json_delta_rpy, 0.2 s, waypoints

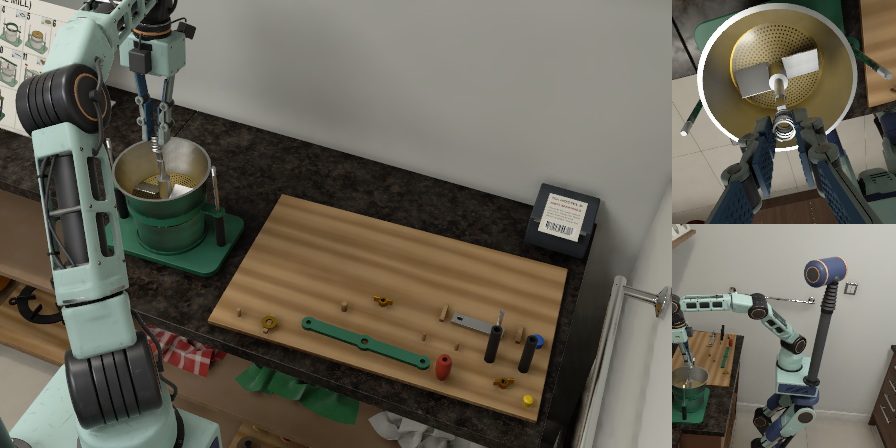R 521 238 1085, -21 -2 -98, 3 -100 2, 19. Base. Camera -432 -477 2013, 66 25 -71, 38 -92 2

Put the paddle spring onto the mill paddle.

{"arm": {"position": {"x": -0.1, "y": 0.8, "z": -6.0}, "grip": 0.00}, "base": {"forward": -0.1, "left": 0.2, "turn_left": 0.0}}
